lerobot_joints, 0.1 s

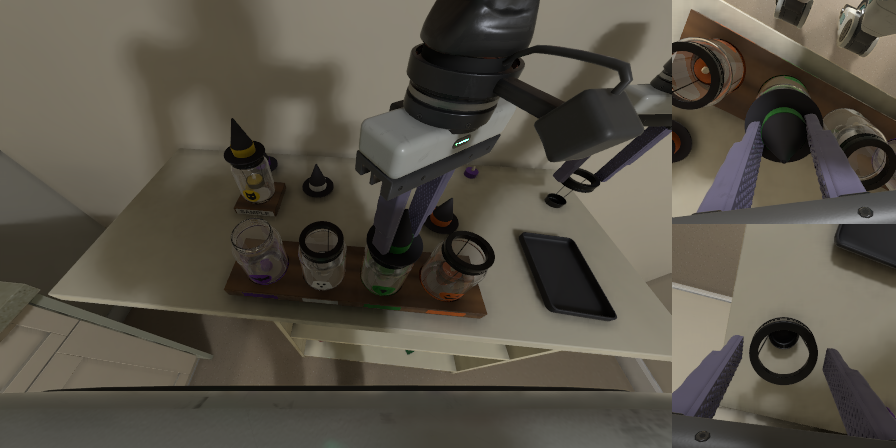R joints 106 58 -102 57 96 -97 -3, 520 -525 998, 0 0 -100, -1 100 0, 80. L joints 129 -2 -100 93 130 -79 118, 321 -83 1060, 0 1 -100, -52 86 1, 42. Torso joints 347. Base. Head 0 52. Camera 145 0 1309, 61 0 -79, 0 -100 0
{"right_j1.pos": 106.5, "right_j2.pos": 58.1, "right_j3.pos": -101.5, "right_j4.pos": 56.6, "right_j5.pos": 95.6, "right_j6.pos": -97.0, "right_j7.pos": -2.8, "right_grip.pos": 62, "left_j1.pos": 129.3, "left_j2.pos": -2.0, "left_j3.pos": -100.4, "left_j4.pos": 92.9, "left_j5.pos": 129.7, "left_j6.pos": -79.3, "left_j7.pos": 118.2, "left_grip.pos": 33, "t1.pos": 346.7, "forward.pos": 0.0, "left.pos": 0.0, "turn_left.pos": 0.0, "pan.pos": 0.0, "tilt.pos": 52.1}

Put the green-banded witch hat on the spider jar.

{"right_j1.pos": 106.0, "right_j2.pos": 58.2, "right_j3.pos": -101.4, "right_j4.pos": 56.8, "right_j5.pos": 95.5, "right_j6.pos": -96.6, "right_j7.pos": -2.7, "right_grip.pos": 31, "left_j1.pos": 128.9, "left_j2.pos": -2.1, "left_j3.pos": -100.7, "left_j4.pos": 93.2, "left_j5.pos": 129.3, "left_j6.pos": -78.7, "left_j7.pos": 118.5, "left_grip.pos": 41, "t1.pos": 346.7, "forward.pos": 0.0, "left.pos": -0.1, "turn_left.pos": 0.0, "pan.pos": -0.1, "tilt.pos": 52.0}
